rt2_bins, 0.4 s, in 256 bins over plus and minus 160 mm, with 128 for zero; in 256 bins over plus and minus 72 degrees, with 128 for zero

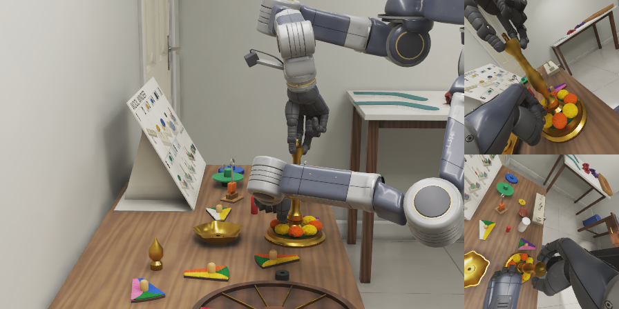R 378 -24 980, 13 21 -97, -54 -81 -25, 35, tips 15 22 124, 23 71 125, 6 72 126, -10 40 66, -21 39 59. L 409 -6 825, -19 -34 -92, 13 92 -37, 0, tips 21 -44 80, 17 -51 125, 6 -44 74, -10 -40 66, -22 -39 60. Base. Camera 716 1360 1330, -14 -96 -25, -99 14 0

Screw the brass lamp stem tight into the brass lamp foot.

0 128 128 128 128 128 127 190 128 132 128 128 124 128 128 123 128 128 128 128 128 128 128 128 128 128 128 128 128 255 128 128 128 128 128 128 128 128 128 128 128 128 128 128 128 128 128 128
